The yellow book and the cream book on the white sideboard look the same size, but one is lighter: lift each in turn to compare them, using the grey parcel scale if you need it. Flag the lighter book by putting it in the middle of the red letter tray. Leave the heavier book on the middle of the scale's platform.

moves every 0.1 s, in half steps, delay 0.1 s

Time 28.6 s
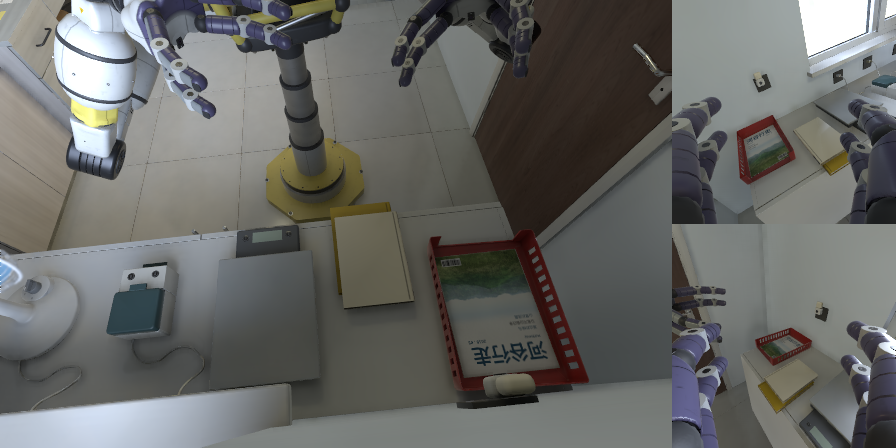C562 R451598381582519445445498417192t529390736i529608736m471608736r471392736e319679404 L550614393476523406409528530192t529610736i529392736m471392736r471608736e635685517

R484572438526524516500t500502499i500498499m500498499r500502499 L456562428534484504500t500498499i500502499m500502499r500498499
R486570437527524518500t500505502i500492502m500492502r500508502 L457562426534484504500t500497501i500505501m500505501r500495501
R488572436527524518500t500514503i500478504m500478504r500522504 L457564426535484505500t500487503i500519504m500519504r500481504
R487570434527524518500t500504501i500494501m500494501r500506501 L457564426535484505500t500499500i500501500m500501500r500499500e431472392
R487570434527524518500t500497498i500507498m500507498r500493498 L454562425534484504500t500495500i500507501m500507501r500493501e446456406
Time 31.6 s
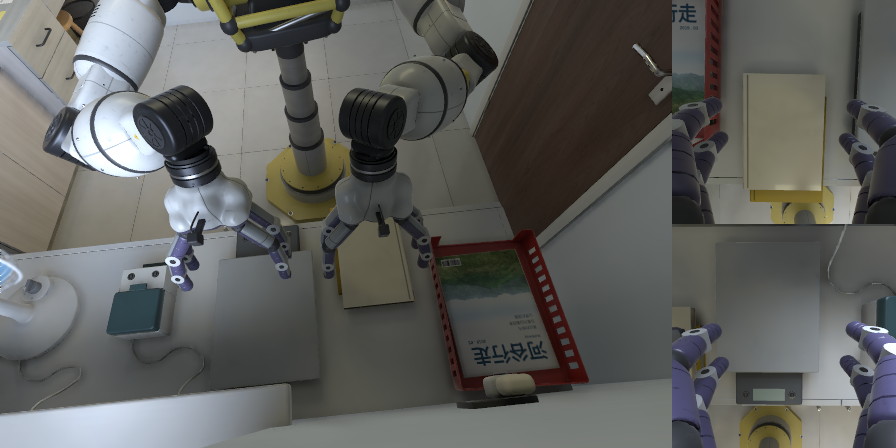C562 R434674316504593464401500489187t529394735i529606735m471606735r471394735e335650389 L510683324503595468400500490187t529607735i529394734m471394734r471606734e572649439

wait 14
L502538499
L501572497
L502582499
L501552497
L500520500
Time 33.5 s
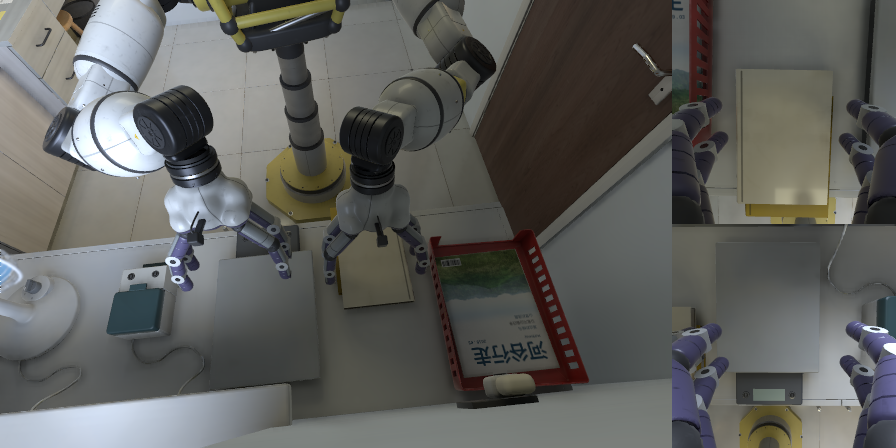C562 R434674315504593464401500489187t529394735i529606735m471606735r471394735e335650389 L510695324504595469401500490187t529607735i529394734m471394734r471606734e572654441

R500498500
hold
Lt500492500i500506500m500506500r500494500
Lt500486500i500513500m500513500r500488500
L500502500r500488500
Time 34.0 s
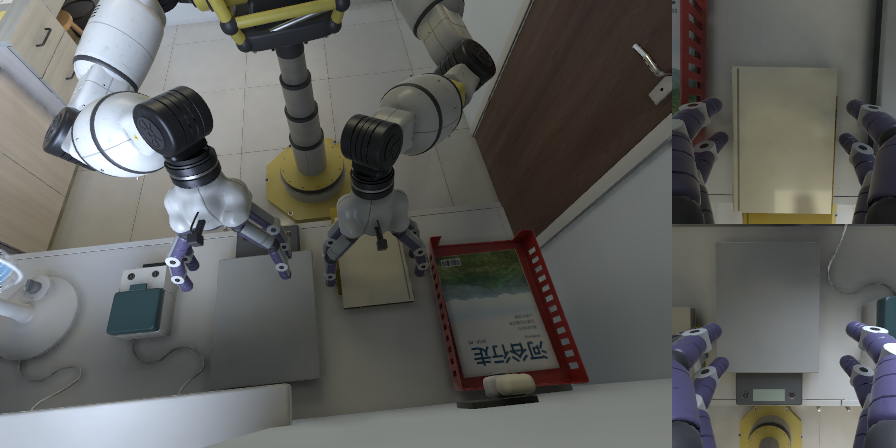C562 R434674315504593464401500489187t529394735i529606735m471606735r471394735e335650389 L510697324503595468400500490184t529605735i529395734m471395734r471605734e573655441

Lt500493500i500512500m500512500r500488500
Lt500497500i500512500m500498500r500500501
Lt500497500i500506500r500500501
Lt500494500i500506500m500498501
Lt500492500r500500499
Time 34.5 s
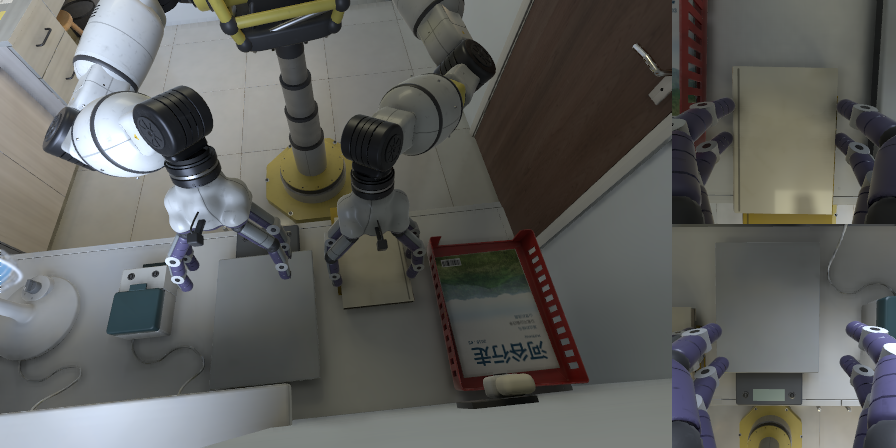C562 R434674315504593464401500489187t529394735i529606735m471606735r471394735e335649389 L510697324503595468400500490151t529591735i529415734m471402734r471596735e573655441

Lt500501500i500506500m500507501r500496500
Lt500495501i500517501m500521502r500483502
Lt500487501i500530499m500534502r500468502
Lt500477501i500539498m500543502r500458502
Lm500540501
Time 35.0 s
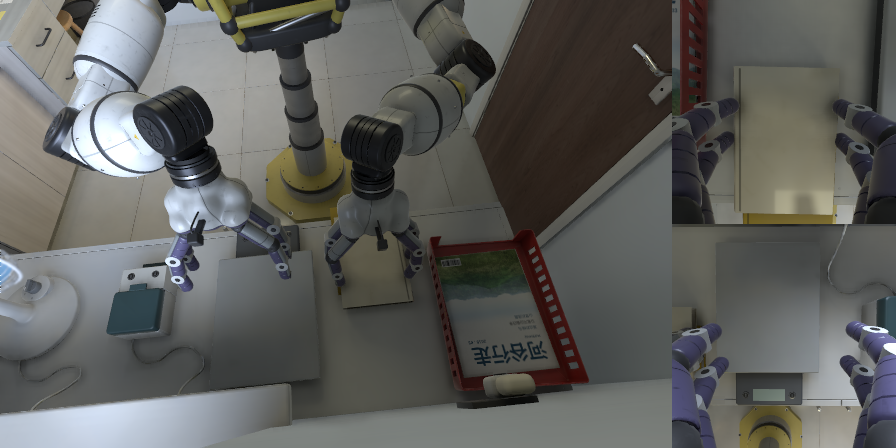C562 R434674315504593464401500489187t529394735i529606735m471606735r471394735e335650389 L510697324503595468401500490135t529582735i529421735m471407735r471597734e573655441

hold
L500500500
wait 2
L498490501
L498478501
L500452500e496480493
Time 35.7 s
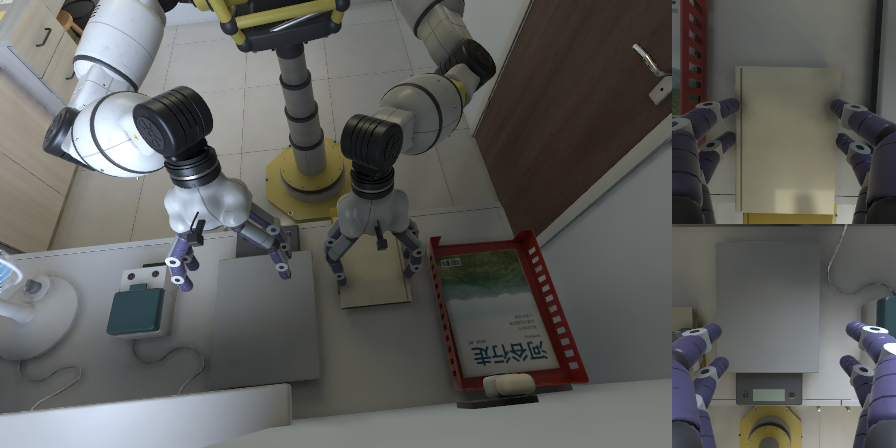C562 R434674315504593464401500489187t529394735i529606735m471606735r471394735e335650389 L510697324503595468400500490134t530581736i529422735m471409735r471597734e573655441

L500430500e493466490
L500416500e492456488
L500420500e489456488
L500450500e489472491
L500482500e495486496
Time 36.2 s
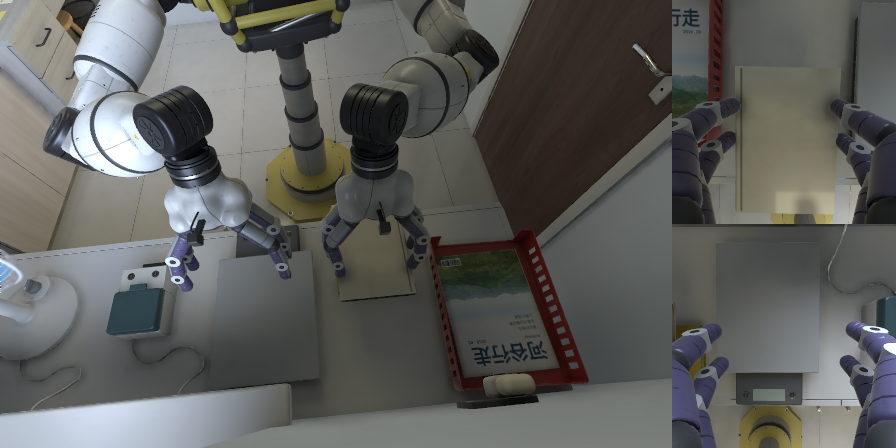C562 R434674315504593464401500489187t529394735i529606735m471606735r471394735e335650389 L510680324503594467400500490134t530581736i529422735m471409735r471597734e572648439

hold
hold
L538494484
R507500503 L578496466
R543504510500496500500 L605498455
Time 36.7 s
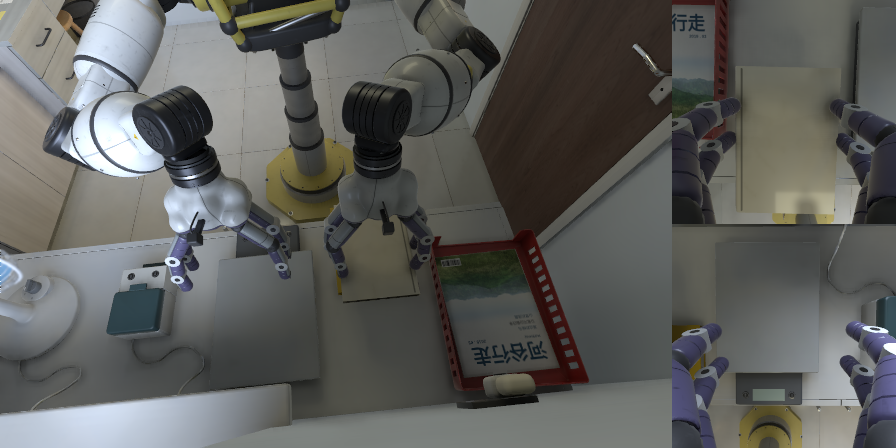C562 R434674315504593464401500489187t529394735i529606735m471606735r471394735e335650389 L514679322504594467400501490134t530581736i529422735m471409735r471598734e572646439

R581506520501492502500 L603498456501502502500
R600506526501492502500e575494490 L599494457e520486508
R603506527500492500500e576492492 L602494457
R605508526500492500500e574494495 L602494457
R605508526500492500500e578496498 L601496456
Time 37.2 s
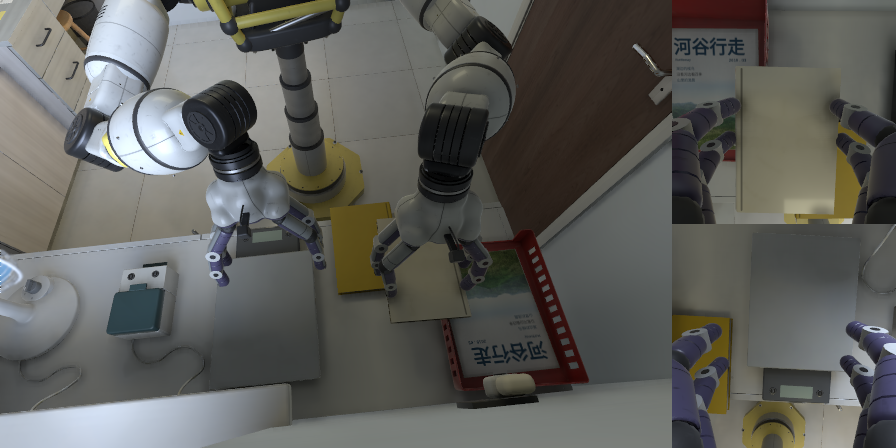C562 R455675320506594466401500483187t529394735i529606735m471606735r471394735e349649387 L540679310502595470400499492134t530581736i529422735m471409735r471598734e577640440

R602508525499492498500e575496500 L599496457
R603508527499492498500e577496503 L601494456496500498500
R603506527499492498500e577494506 L602492457
R599506525499492498500e573496508 L597494458
R580506518498492497500e556500508 L578496466
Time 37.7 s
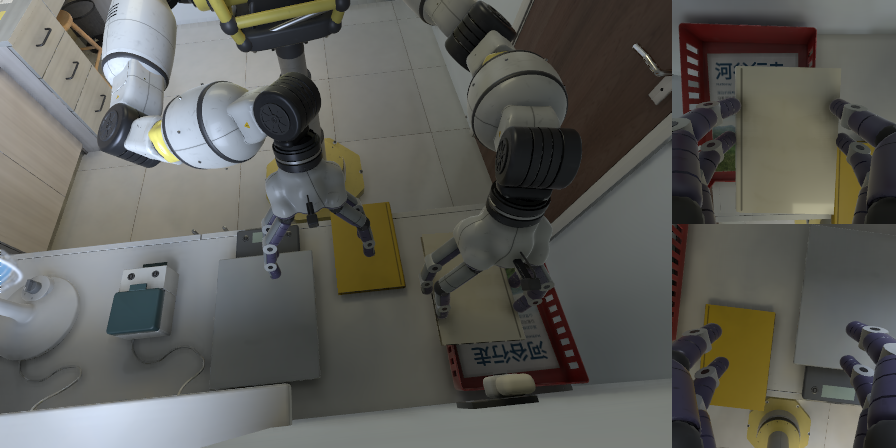C562 R482677327507594467403499477187t529394735i529606735m471606735r471394735e371646387 L565680299500595470400498493134t530581736i529422735m471409735r471598734e575630438

R561508514498494497500e541500506 L560494471
R545506513498496497500 L546492476
R545506513499496496500 L545490477
R558514514501496497500 L533494485497498495500
R573524518 L516494492
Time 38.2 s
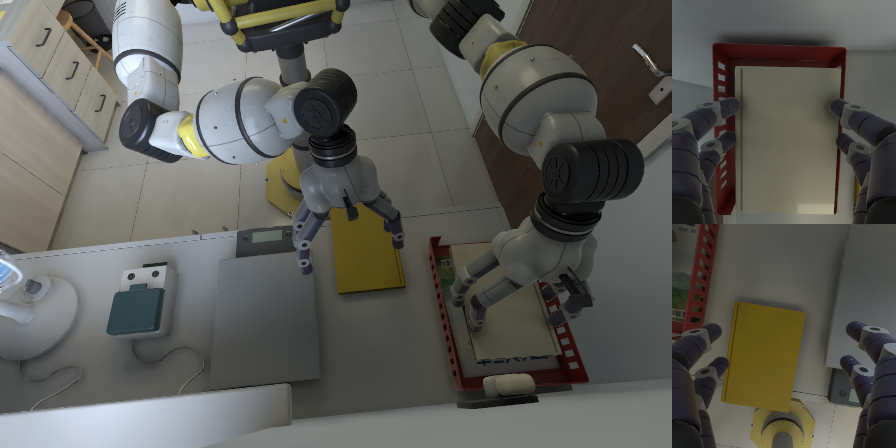C562 R497679330509594468404500473187t529394735i529606735m471606735r471394735e384645389 L579680293500595469400498493134t530581736i529422735m471409735r471598734e562617435

R562522516 L508496494
R529510507
R502500499
hold
L499498503
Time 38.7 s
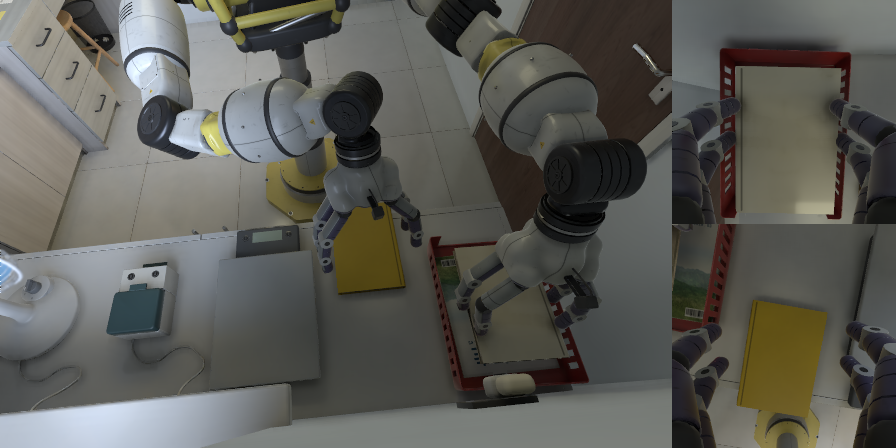C562 R507683332509594468404500472187t529394735i529606735m471606735r471394735e394645392 L580679291502595468400500493134t530581736i529422735m471409735r471598734e560615434

R500500500
hold
hold
hold
hold
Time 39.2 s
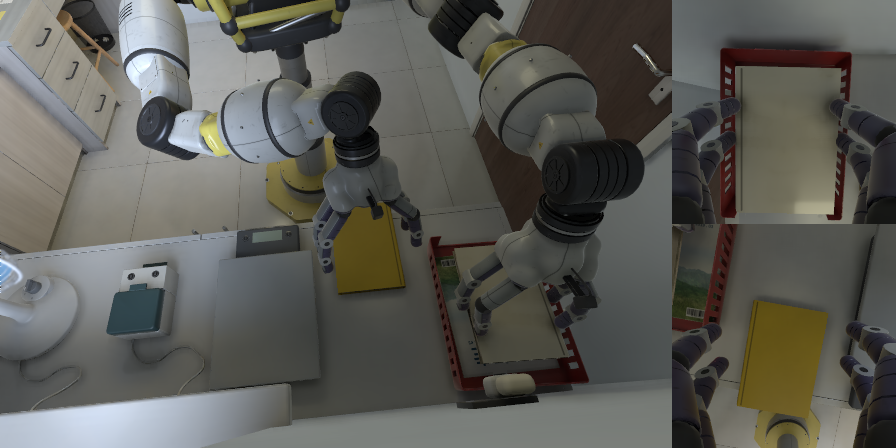C562 R507683332509594468404500472187t529394735i529606735m471606735r471394735e394646391 L580679291502595468400500492134t530581736i529422735m471409735r471598734e562616434

R497498499 L497496502
L497494502
hold
hold
R501498502
hold
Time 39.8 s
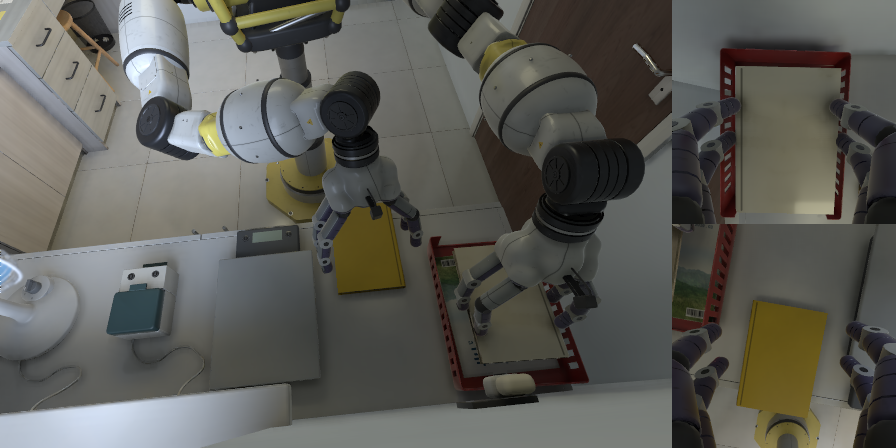C562 R506683332510594468404500472187t529394735i529606735m471606735r471394735e393646391 L580679291502595468400500492134t530581736i529422735m471409735r471598734e561616434

hold
hold
hold
hold
hold
R501500502
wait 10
Lm500537500r500455501
hold
hold
R500504507500514500500e504498502
R499512513500528500500
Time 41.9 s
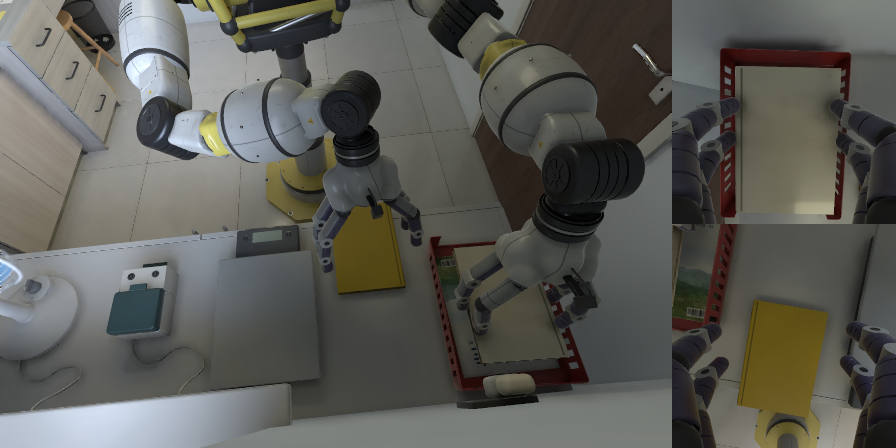C562 R507683332509594468404500472187t529394735i529606735m471606735r471394735e394646391 L580679291502595468400500492134t530581736i529422735m471409735r471598734e561616434

R500528514498528501500
R500548510498520501500
R499570506
R499578503500504500500e492540506
R498564501
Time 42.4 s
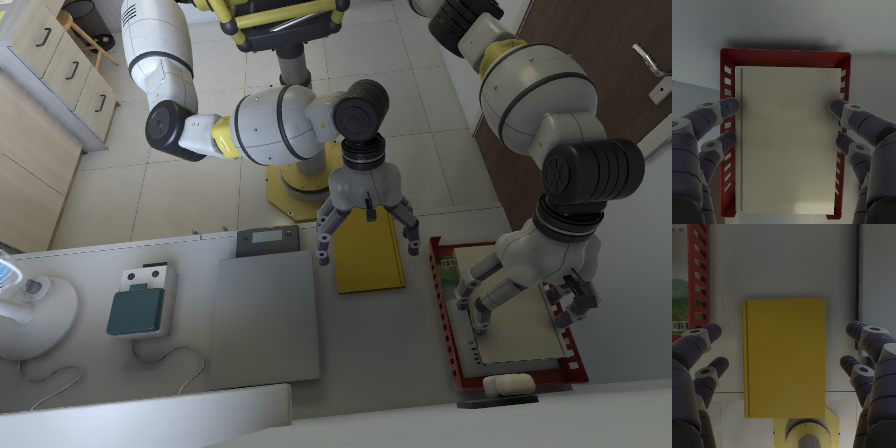C562 R506692335504594466400500490187t529394735i529606735m471606735r471394735e396651393 L580679291502595468400500492134t530581736i529422735m471409735r471598734e561616434

R500540500
R500520500
hold
hold
Rt500507500i500494500m500494500r500506500
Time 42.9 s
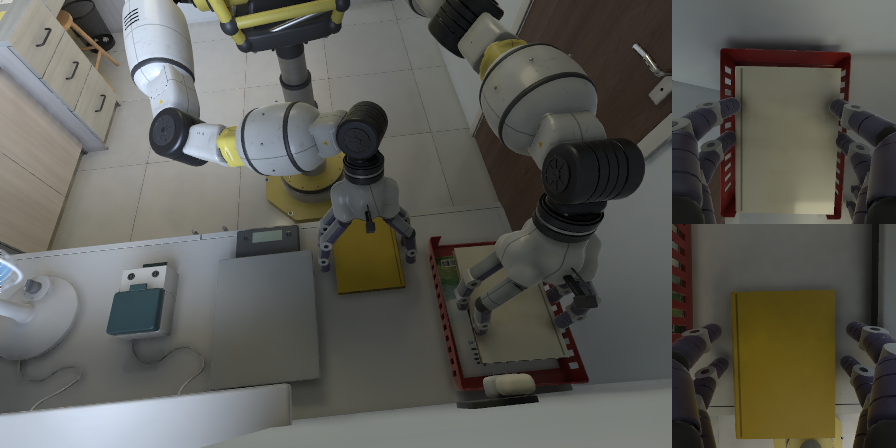C562 R506702335503594466400500491187t529394735i529606735m471606735r471394735e395656394 L580679291502595467400500492134t530581736i529422735m471409735r471598734e561616434

Rt500513500i500488500m500488500r500512500
Rt500512500i500488500m500488500r500512500
Rt500507500i500489500m500488500r500511500
Rt500504500i500488500m500488500r500498500
Rt500503500i500489500m500500501
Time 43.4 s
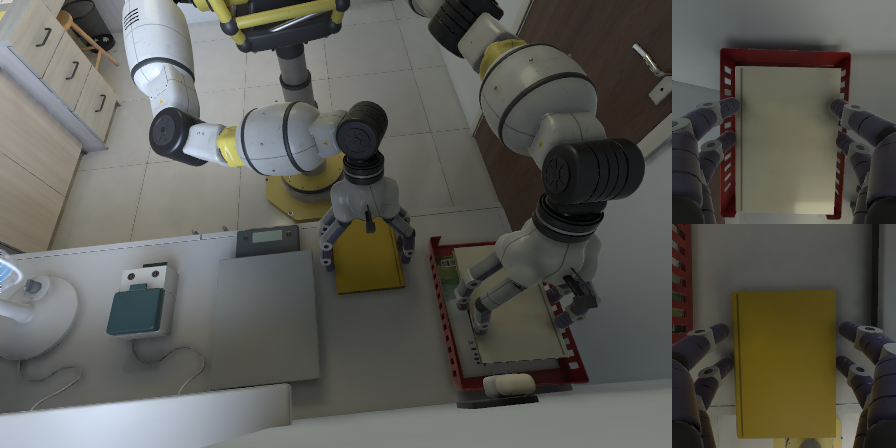C562 R506702335503594466400500491161t529407735i529593735m471596734r471404734e395656394 L580679291502595468400500492134t530581736i529422735m471409735r471598734e561616434

Rt500505500i500495500m500501501
R501500502t500507500i500497500
Rt500498500m500498500r500502501
Rt500501500i500489500m500487501r500512502
R500500500t500510501i500475500m500473502r500527503
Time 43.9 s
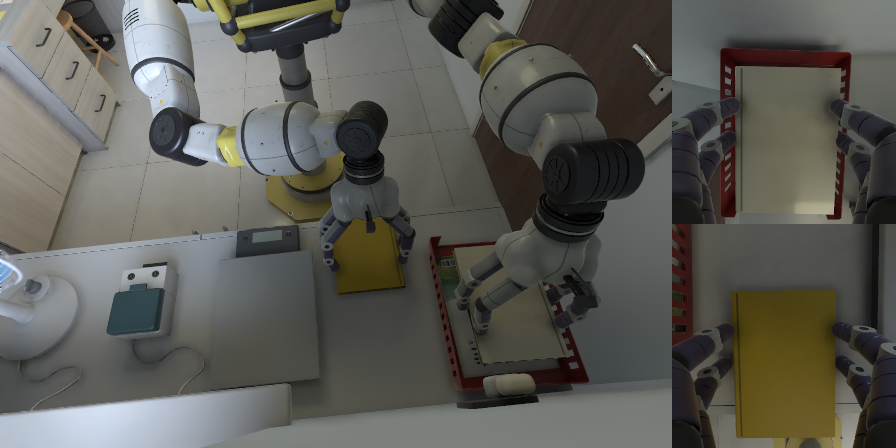C562 R506702335503594466400500491144t529413735i529583735m471596735r471401734e395656394 L580679291502595468400500492134t530581736i529422735m471409735r471598734e561616434

Rt500523501i500463498m500459501r500541502
Rt500521500i500463497m500458500r500543501
Rt500518500r500543502
Rm500460500
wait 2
R501492502
R501480502
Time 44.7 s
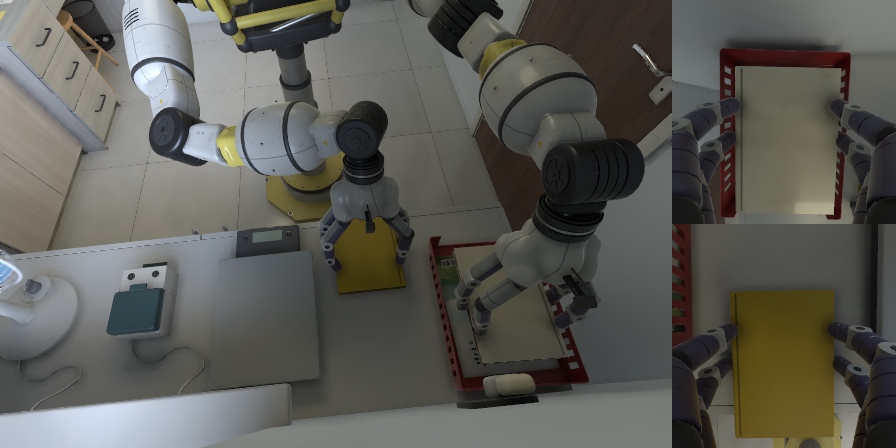C562 R506702335503594466400500491134t530419736i529578735m471591735r471402735e395656394 L580679291502595468400500492134t530581736i529422735m471409735r471598734e561616434

R500450500
R500424500e509454492
R501406502
R501414502
R500446500
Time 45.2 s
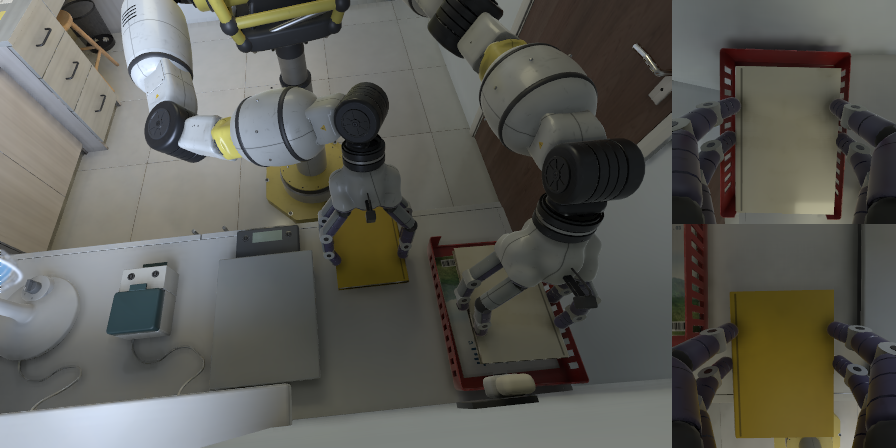C562 R506689335504594466400500491133t530419736i529578735m471591735r471402735e396649393 L580679291502595468400500492134t530581736i529422735m471409735r471598734e561616434

R499480498501500502500
hold
hold
R499494503
hold
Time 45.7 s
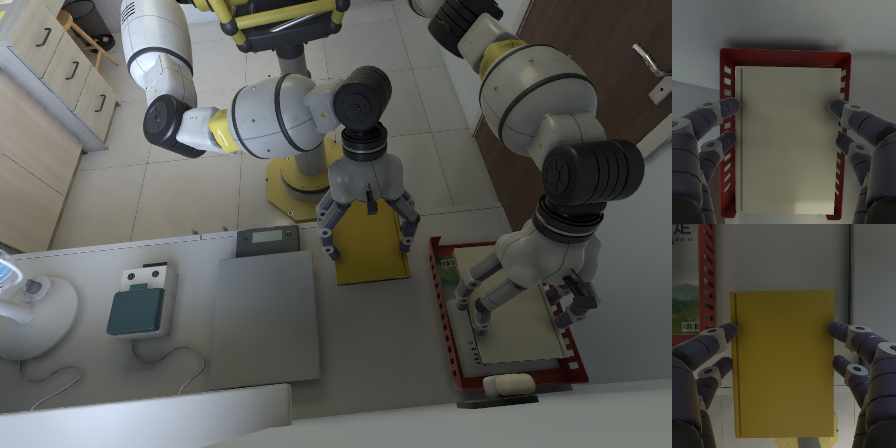C562 R506683335503594466400500491133t530419736i529578735m471591735r471402735e397646393 L580679291502595468400500492134t530581736i529422735m471409735r471598734e561616434

hold
hold
Lr500454502
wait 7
R498496501502500499500
hold
hold
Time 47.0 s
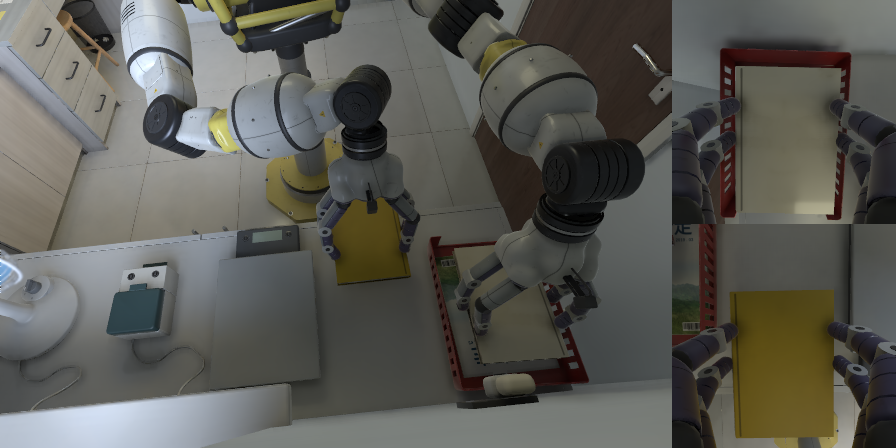C562 R506683335503594466400500491133t530419736i529578735m471591735r471402735e397646392 L580679291502595468400500492134t530581736i529422735m471409735r471598734e561616434

hold
hold
hold
R466496475 L497528507502502499500
R434496448e445500484 L498560511
R411498430e428498479 L500588510501502502500
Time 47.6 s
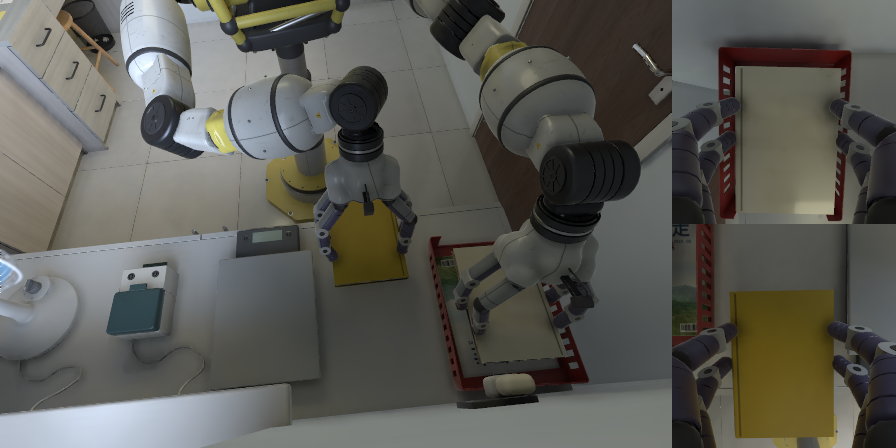C562 R502682332503594465400500491133t530418736i529578735m471591735r471402735e396646392 L580682292503595468400501493134t530581736i529422735m471409735r471598734e563618435

R413498433e433500483 L499584503
R413492436e435498486 L499562503
R417492438e439496488 L498540501t500488500i500527499m500528501r500465503
R415496435e440496490 L499520503500502500500t500496500i500509500m500509501r500488502
R416498436e441496492 L499508503t500501500i500499500m500499500r500501500
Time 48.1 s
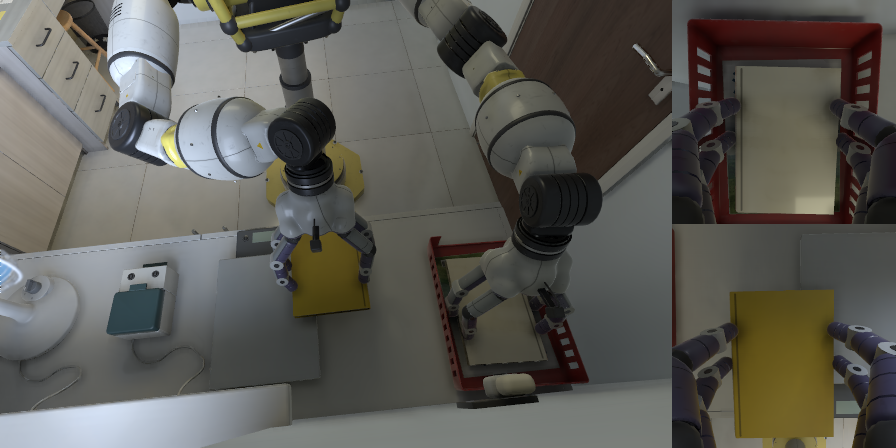C562 R480682315504594466401501490133t530418736i529578735m471591735r471402735e378646388 L580700292502595467400500494134t530581736i529422735m471409735r471598734e570632437

R416496436501502502500e445494494 Lt500503500i500496500m500497500r500503500
R413496436e446494496 Lt500506500i500494500m500495500r500505500
R417496438e447494497 Lt500517499i500477500m500485500r500513500
R417494435e448492499 Lt500516499m500484499r500508500
R415494435e453490498 Lt500512499i500485499m500490499r500501500
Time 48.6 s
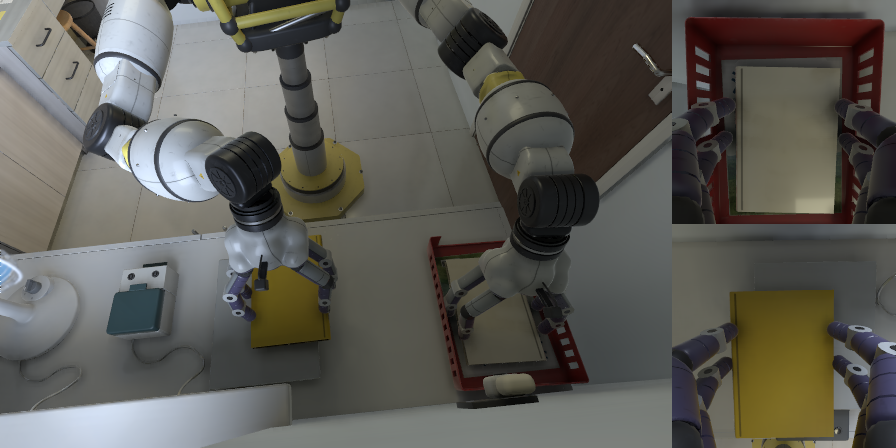C562 R458683299503594467400500490133t530418736i529578735m471591735r471402735e364645386 L580700293502594467400500494159t530593736i529408736m471397735r471608734e571633437

R422496439e458490499 L498500501m500502499r500496500
R448496463 Lm500506500r500497500
R482496488 Lm500507500r500497500
Lm500503500
Lr500497500
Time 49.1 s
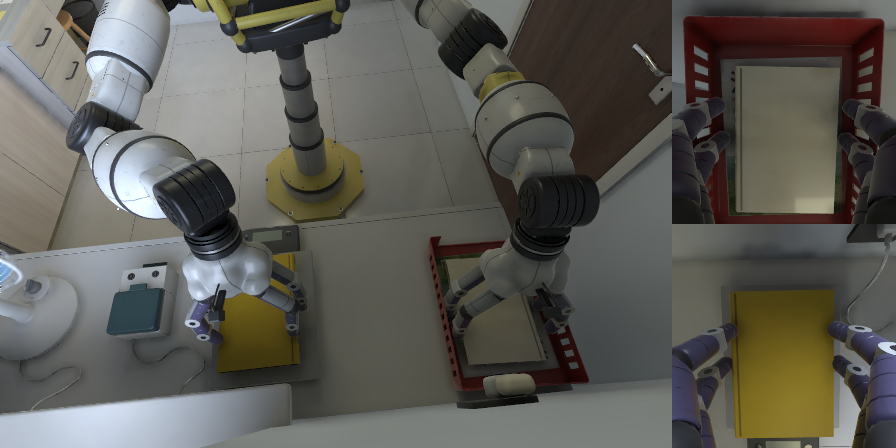C562 R445682289504594467400501490133t530418736i529578735m471591735r471402735e356643386 L580700293502595467400500494176t530601735i529399735m471398734r471604735e571634437

R501498502 Lr500498500
hold
R500496500500500500500
hold
hold
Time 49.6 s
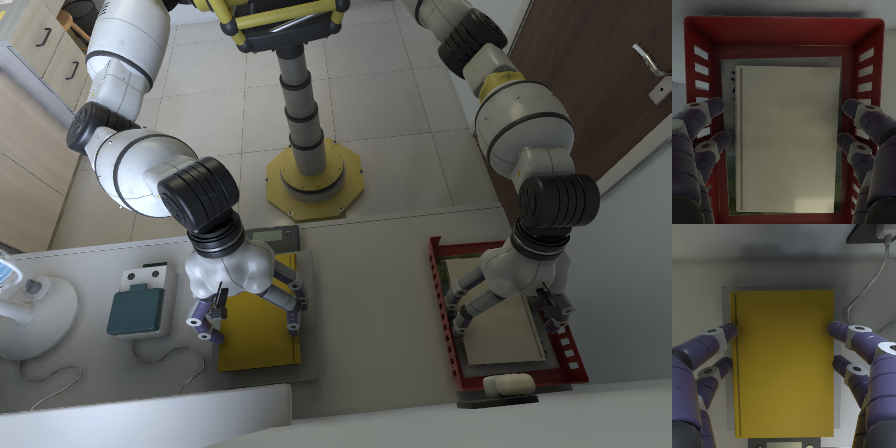C562 R445682289503594466400500491133t530418736i529578735m471591735r471402735e356644386 L580700293502595468400500494176t530601735i529399735m471399734r471602735e571634437

hold
hold
hold
L502500499
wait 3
R501514502 L501460502
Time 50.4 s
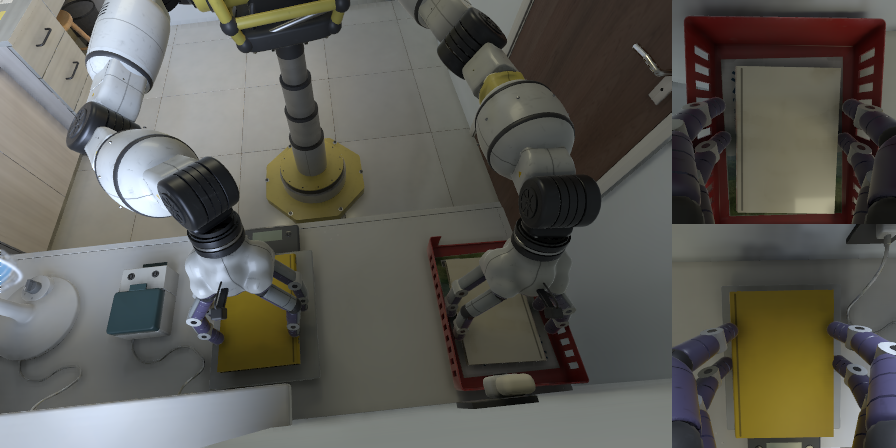C562 R445683289503594466400500491133t530418736i529578735m471591735r471402735e356644386 L580700293502595468400500494176t530601735i529399735m471399734r471602735e570633437

R501532502 L501422502
R499536503 L498394501
R498526501t500512500i500473499m500471501r500533503 L497402507t500507499i500493500m500494500r500506500
R500512500t500504500i500491500m500490501r500511502 L498422518t500512500i500484500m500485500r500515500
Rt500499500i500501500m500501500r500499500 L500440532500498500500m500486500
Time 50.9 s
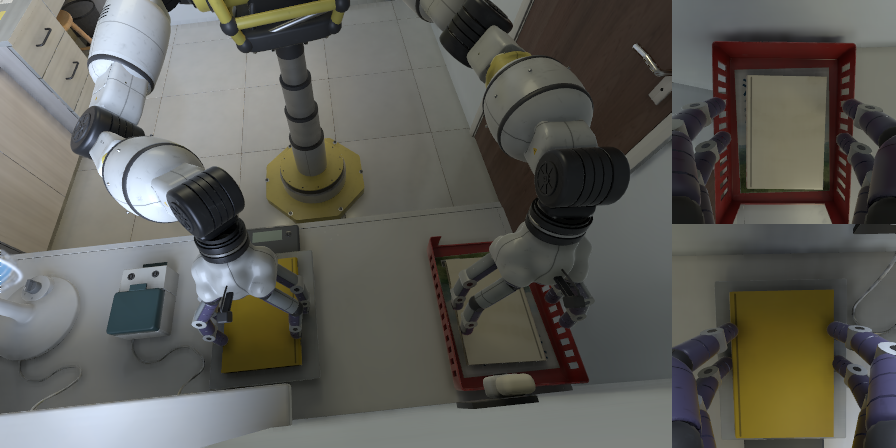C562 R445689289503594466400500491133t530418736i529578735m471591735r471402735e355647387 L580682293502594467400500494179t530602735i529398735m471397734r471603735e570624437

Rt500497500i500504500m500503500r500497500 L500454543498500501500t500506501
Rt500494500i500506500m500505500r500495500 L499452559497502502500t500505500
Rt500485500i500527500m500517500r500485501 L496444573497502502500e589538546
Rt500484499i500524499m500518499r500487500 L495442578498502504500
Rt500485499i500518499m500508500r500495500 L495446574498502504500
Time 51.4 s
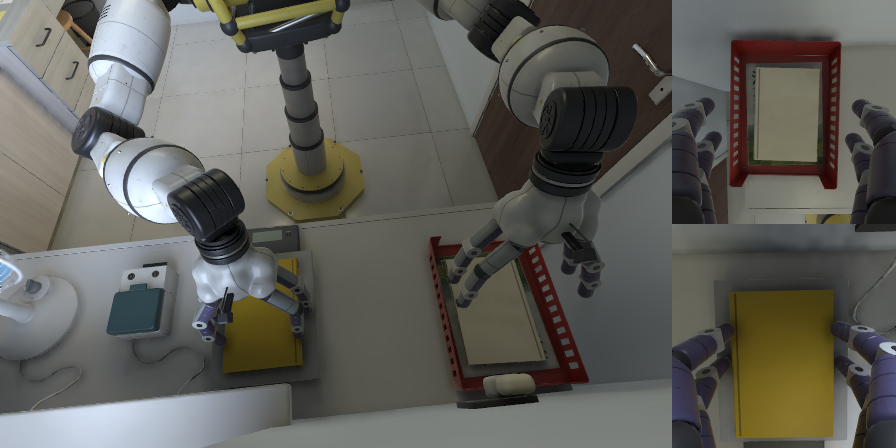C562 R445689289503594466400500491150t530411736i529587736m471598735r471393735e355648387 L579667305504593463400502493202t530616735i529383734m471383734r471617734e591630446

Rt500491499m500497500r500505500 L498466550
Rr500508500
Rr500507500
L499506498507500503500
hold
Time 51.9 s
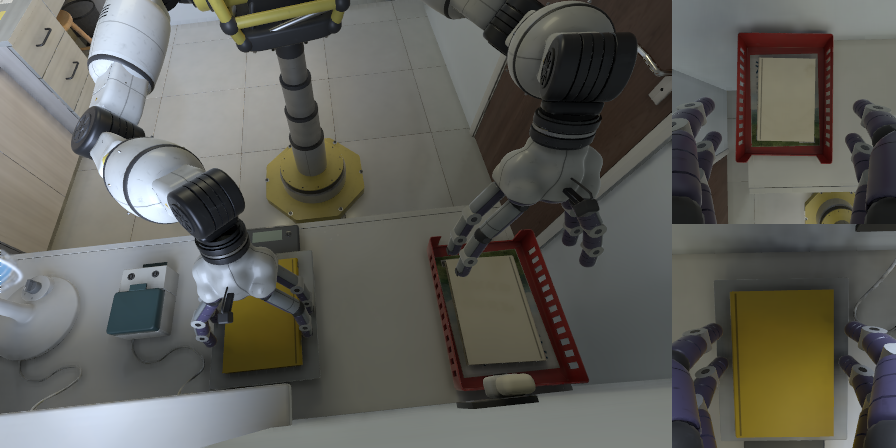C562 R445690289503594467400500491183t530395735i529604735m471604735r471394735e355648387 L579660315503592461400500494202t530617735i529383734m471383734r471617735e601633452

hold
hold
hold
hold
hold
R500460500
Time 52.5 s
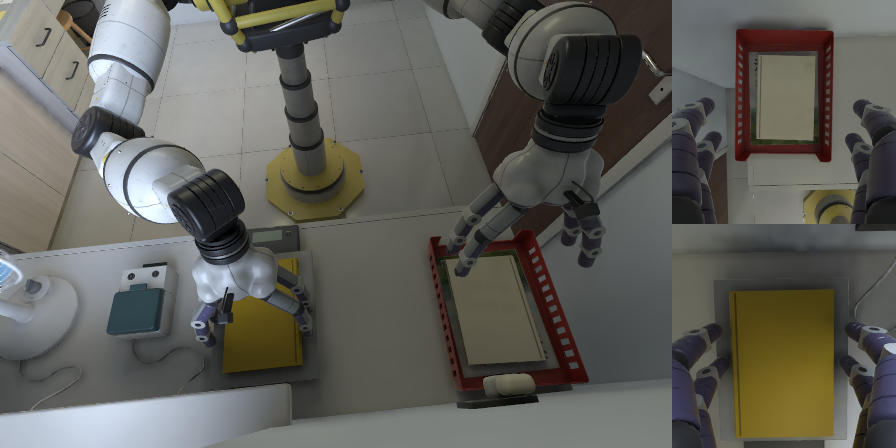C562 R445690289503594467400500491183t530395735i529604735m471604735r471396735e355648387 L579660315502593463400500494202t530617735i529383734m471383734r471617735e600632451

R499424506t500493500i500507500m500507500r500493500
R499402527497500499500t500488500i500513500m500513500r500487500e491458494
R496418551i500511500e476468497
R492434566498500501500e468484500 L499500498
R491440572498500501500
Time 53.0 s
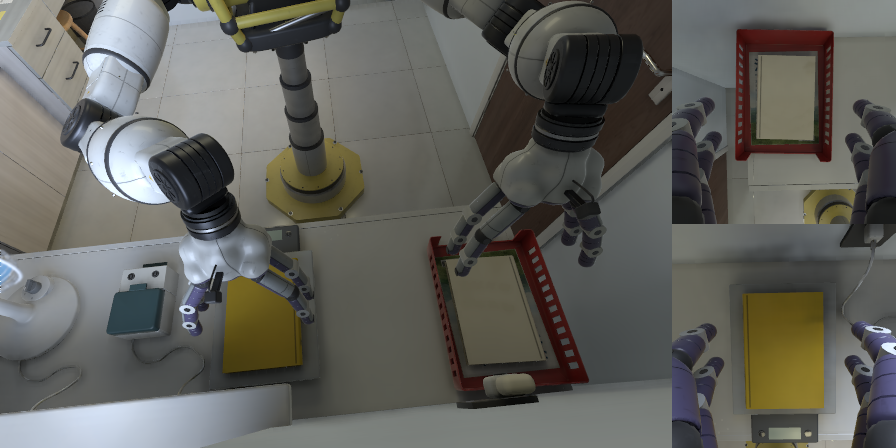C562 R445674294504593465400500491202t530384735i529616734m471616735r471384735e353641386 L579660315502593463400500494202t530617735i529383734m471383734r471617735e600632451

R491440579500500500500 L500500500
R492442573500500500500e473474499
R494464545e480472499
R497488517
hold
